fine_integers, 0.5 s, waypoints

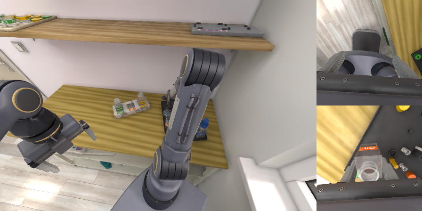R 213 -478 94, 0 0 -100, -23 -97 0, 52. L 308 -25 369, 0 0 -100, 0 -100 0, 110. Base. Head -54 47. Camera 18 -66 730, 40 -55 -74, -81 -59 0
21342,-47824,9447,-31175,3587,14,5171,30785,-2534,36864,-31400,1,26,11000,0,0,0,-9411,8267

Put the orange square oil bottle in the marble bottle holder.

24355,-46866,12447,-31159,3757,-8,4782,30786,-2497,36861,-31411,1,12,11000,-9,-23,5,-9390,8267
